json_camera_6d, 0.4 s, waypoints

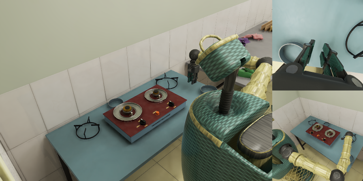R 460 -81 1824, 5 83 56, -57 -43 70, 28. Base. Camera 1080, -6 -83 -56
{"arm": {"position": [0.460, -0.081, 1.824], "rotation": [-0.821, 0.353, -0.450, -0.569, -0.433, 0.699], "gripper": 0.028}, "base": [0.000, 0.000, 0.000]}

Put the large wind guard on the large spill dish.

{"arm": {"position": [0.555, -0.075, 1.854], "rotation": [-0.697, 0.433, -0.572, -0.715, -0.356, 0.601], "gripper": 0.028}, "base": [0.000, 0.000, 0.000]}
